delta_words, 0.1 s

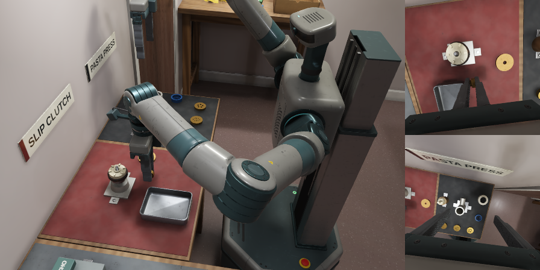R -177 518 1095, 0 100 0, 10 0 100, 128. L -131 723 688, 0 100 0, 12 0 99, 15. Base. Camera 770, 2 64 77, 100 -4 0

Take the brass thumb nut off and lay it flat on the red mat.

R right 0 tipaway 0 L right 16 down 5 away 25 cw 8 close 15 B500500500
